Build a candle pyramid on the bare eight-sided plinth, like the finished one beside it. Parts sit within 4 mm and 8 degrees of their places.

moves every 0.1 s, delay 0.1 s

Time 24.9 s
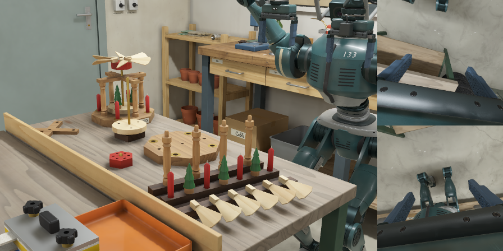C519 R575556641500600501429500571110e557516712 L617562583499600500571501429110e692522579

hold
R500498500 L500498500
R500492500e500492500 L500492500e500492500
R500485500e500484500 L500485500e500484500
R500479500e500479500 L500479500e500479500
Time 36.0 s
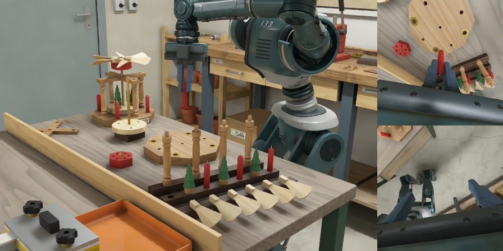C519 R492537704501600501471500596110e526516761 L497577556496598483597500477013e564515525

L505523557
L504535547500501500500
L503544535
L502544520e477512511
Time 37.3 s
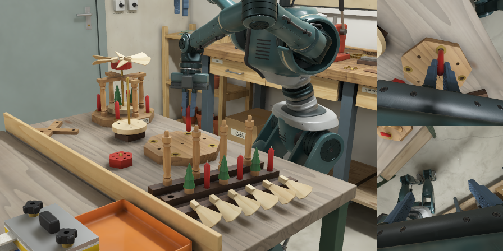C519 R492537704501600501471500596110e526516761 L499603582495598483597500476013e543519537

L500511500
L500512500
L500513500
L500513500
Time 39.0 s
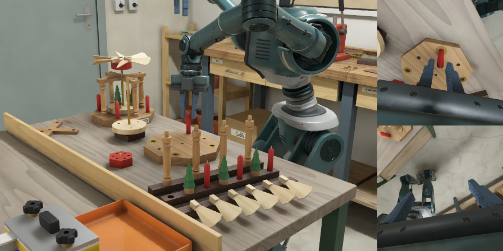C519 R492537704501600501471500596110e526516761 L499601581495598483597501476024e545518535

L504469463502500499500e536494476
L506477449503500499500e542504470
L507482442503500499500e544509471
L507483442503500499500e542510476
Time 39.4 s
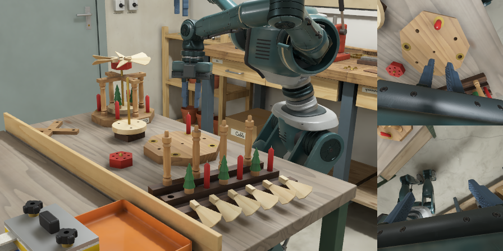C519 R492537703501600501471500596110e526516761 L501589561496599487597501477024e563518524

L507483443503500499500e538511481
L506482443502500499504
L506483442502500499500
L506483443502500499500
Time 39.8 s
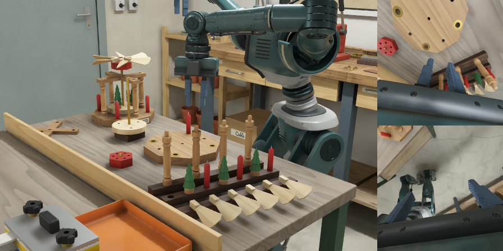C519 R492537704501600501471500596110e526516761 L505582536497600492597501477028e578524517

L506482442502500499500
L506482442502500499500e513504497
L506484442503500499500e508501499
L506489442503500499500e502500500
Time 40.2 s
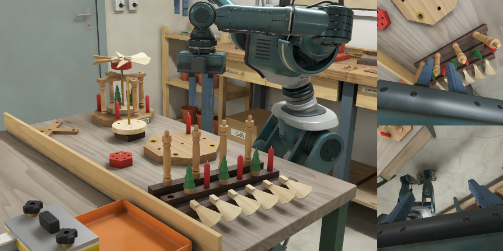C519 R492537704501600501471500596110e526516761 L508575514499600495597500477028e583526515

L506504445502500499500
L505521451501500499500
L503539467e497518496
L501548483500500500500e498521495
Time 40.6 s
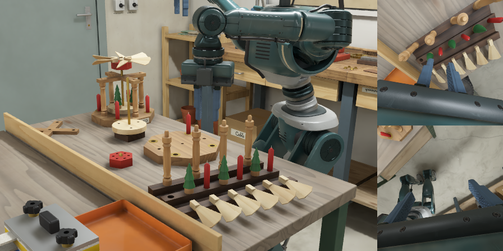C519 R492537704501600501471500596110e526516761 L511582491500600499597499477028e582530514

L500543493
L499531498
L499519501
L500511501
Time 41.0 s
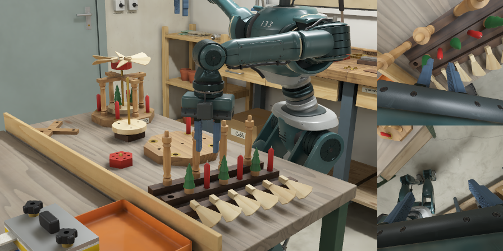C519 R492537704501600501471500596110e526516761 L511596489500600499597499477028e582535513

hold
L500501500
hold
hold
L500509500
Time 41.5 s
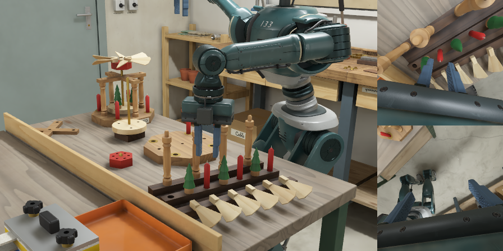C519 R492537704501600501471500596110e526516761 L511598489500600499597500477028e582536513

L500518500
L500523500
L500523500
L500519500
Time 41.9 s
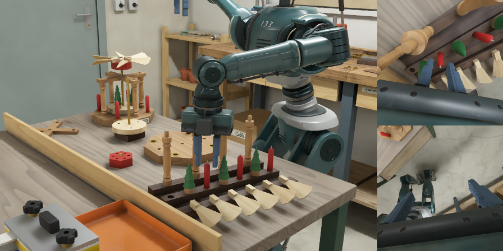C519 R492537704501600501471500596110e526516761 L511607489500600499597499477028e581539513

L500514500
L500508500
L500503500500500500472
L500500500
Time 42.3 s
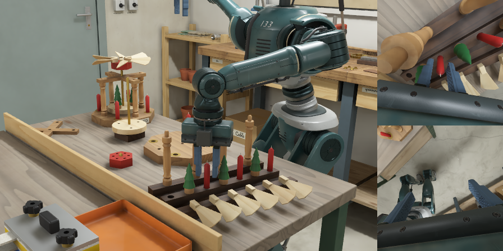C519 R492537704501600501471500596110e526516761 L511611489500600499597499477026e581540513

hold
hold
hold
hold
L500498500
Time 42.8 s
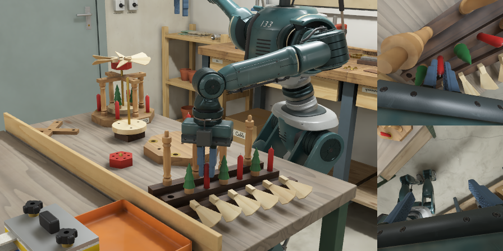C519 R492537704501600501471500596110e526516761 L511610489500600499597499477013e581540513

L500489500
L500479500
L500468500
L500460500
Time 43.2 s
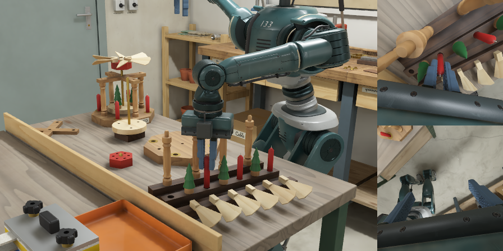C519 R492537704501600501471500596110e526516761 L511604489500600499597500477013e582539513

L500450500
L500442501
L499438502
L497439505
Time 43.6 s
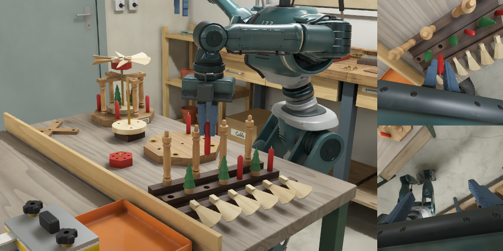C519 R492537704501600501471500596110e526516761 L511582489500600499597500477013e582534513

L491449519
L484464534
L478490544500501500500
L475512549e487494505
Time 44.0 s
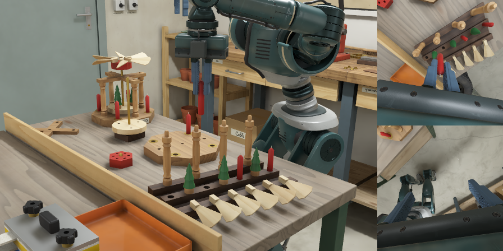C519 R492537704501600501471500596110e526516761 L506563499500600499597500477013e578526516

L475525550
L476528551
L476530550501501500500
L476530550
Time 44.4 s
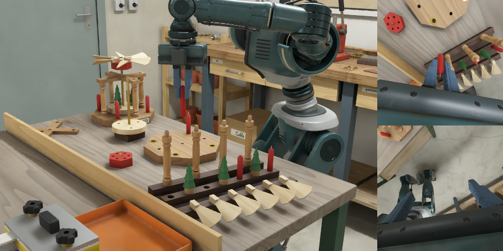C519 R492537704501600501471500596110e526516761 L494575523500600499597500476013e568526519

L475530550
L476529549500501501500e470501513
L476529549e468501516
L476529549e466504519
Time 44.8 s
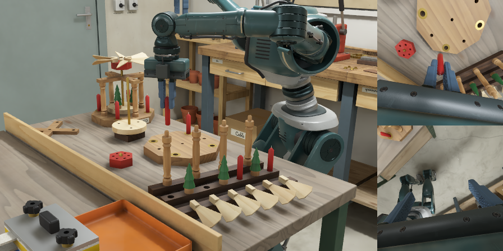C519 R492537704501600501471499596110e526516761 L484586542500600499597500474013e559526522

L477528547500501500500e466507521
L479525543e469508521
L485522531e478508516
L491519518e488507509
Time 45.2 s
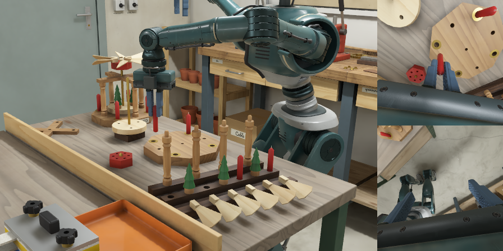C519 R492537704501600501471500596110e526516761 L474598563500600499596500473013e542530533

L497514507
L499508502
L500505500
hold
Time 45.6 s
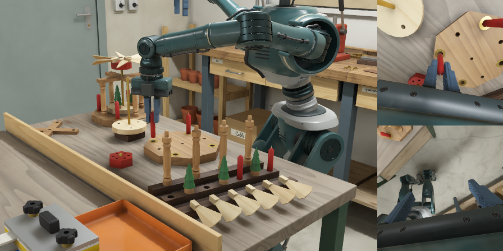C519 R492537704501600501471500596110e526516761 L473603565500600500596500473013e540531534

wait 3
L500499500
L501499500
hold
hold
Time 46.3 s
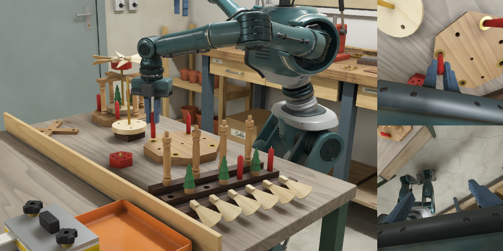C519 R492537704501600501471500596110e526516761 L473603565500600499596500473013e540531534

hold
L500503499
L500506499
L500508500
L499508500
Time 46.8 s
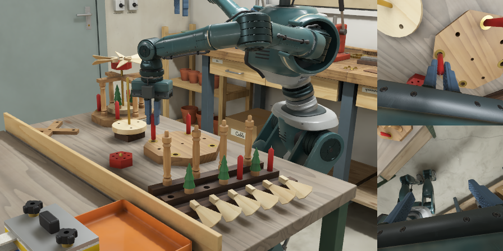C519 R492537704501600501471500596110e526516761 L473604565500600499596500473013e540532534

L500509500
L500511500
L500512500
L500511500
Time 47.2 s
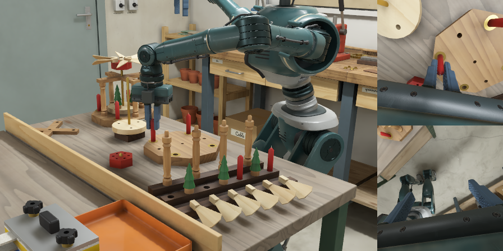C519 R492537704501600501471500596110e526516761 L473608565499600499596500473013e539534534

L500508500
hold
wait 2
L500503500
L500501500500500500511
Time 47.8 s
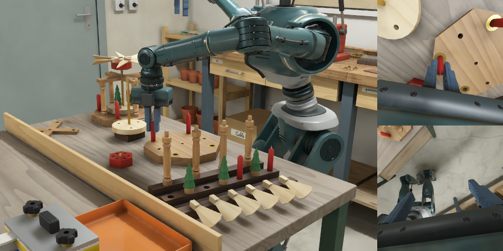C519 R492537704501600501471500596110e526516761 L473610565499600499596500473013e539535534

hold
hold
hold
L500497500
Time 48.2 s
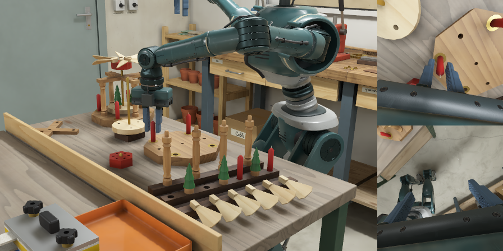C519 R492537704501600501471500596110e526516761 L473610565499600499596500473024e539535534

L500487500
L501474499
L505460495
L511453488501499500500e517478492
